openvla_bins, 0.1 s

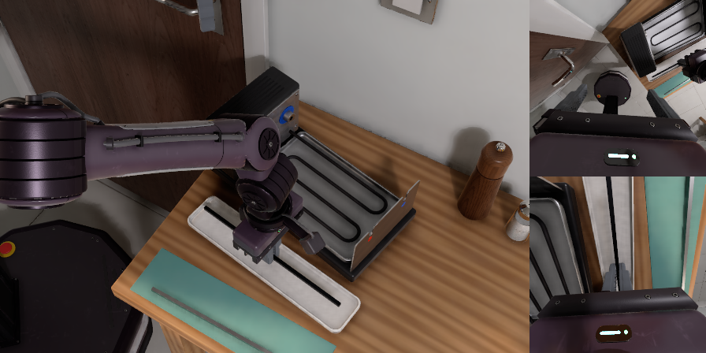R 8 121 1067, 2 56 83, -64 65 -42, 5. L -96 -267 985, 2 56 83, 23 80 -55, 110. Camera 992, -2 -56 -83

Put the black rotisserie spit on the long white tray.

128 129 130 128 128 128 0 128 128 128 128 128 128 255
